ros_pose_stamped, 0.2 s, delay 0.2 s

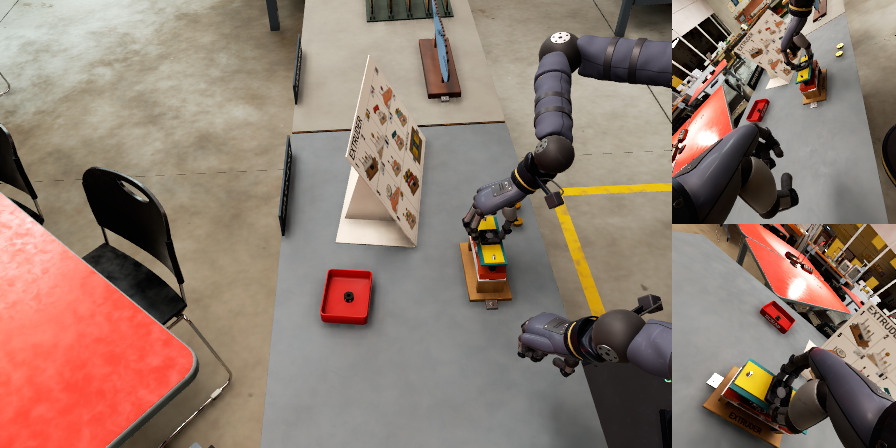R 477 9 960, 0 1 -100, 97 25 1, 35, tips 15 22 124, 24 71 126, 6 71 125, -10 43 56, -22 42 51. L 361 324 1000, 0 0 -100, -76 65 0, 13, tips 17 -27 106, 17 -68 108, 7 -43 74, -10 -40 66, -21 -39 59. Base. Camera 488 973 1923, 23 -68 -70, -96 -25 -7
right_pose: {position: {x: 0.4766, y: 0.0086, z: 0.9600}, orientation: {x: -0.614, y: -0.789, z: -0.006, w: 0.003}}
right_gripper: {position: 0.0347}
right_thumb: {thumb_x: 0.0149, thumb_y: 0.0215, thumb_z: 0.1242}
right_index: {index_x: 0.0237, index_y: 0.0711, index_z: 0.1255}
right_middle: {middle_x: 0.0060, middle_y: 0.0713, middle_z: 0.1250}
right_ring: {ring_x: -0.0104, ring_y: 0.0425, ring_z: 0.0560}
right_little: {little_x: -0.0218, little_y: 0.0416, little_z: 0.0511}
left_pose: {position: {x: 0.3605, y: 0.3244, z: 0.9997}, orientation: {x: -0.417, y: 0.909, z: 0.000, w: 0.000}}
left_gripper: {position: 0.0133}
left_thumb: {thumb_x: 0.0175, thumb_y: -0.0271, thumb_z: 0.1059}
left_index: {index_x: 0.0171, index_y: -0.0675, index_z: 0.1078}
left_middle: {middle_x: 0.0066, middle_y: -0.0433, middle_z: 0.0744}
left_ring: {ring_x: -0.0099, ring_y: -0.0399, ring_z: 0.0660}
left_little: {little_x: -0.0213, little_y: -0.0387, little_z: 0.0593}
base: {forward: 0.0000, left: 0.0000, turn_left: 0.000}

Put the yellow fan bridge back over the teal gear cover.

right_pose: {position: {x: 0.4761, y: 0.0080, z: 0.9617}, orientation: {x: -0.614, y: -0.789, z: -0.006, w: 0.003}}
right_gripper: {position: 0.0397}
right_thumb: {thumb_x: 0.0149, thumb_y: 0.0184, thumb_z: 0.1242}
right_index: {index_x: 0.0236, index_y: 0.0744, index_z: 0.1256}
right_middle: {middle_x: 0.0061, middle_y: 0.0746, middle_z: 0.1252}
right_ring: {ring_x: -0.0106, ring_y: 0.0428, ring_z: 0.0556}
right_little: {little_x: -0.0211, little_y: 0.0407, little_z: 0.0520}
left_thumb: {thumb_x: 0.0180, thumb_y: -0.0270, thumb_z: 0.1065}
left_index: {index_x: 0.0177, index_y: -0.0677, index_z: 0.1076}
left_middle: {middle_x: 0.0066, middle_y: -0.0433, middle_z: 0.0746}
left_ring: {ring_x: -0.0099, ring_y: -0.0400, ring_z: 0.0658}
left_little: {little_x: -0.0211, little_y: -0.0386, little_z: 0.0592}
base: {forward: -0.0001, left: 0.0000, turn_left: 0.000}
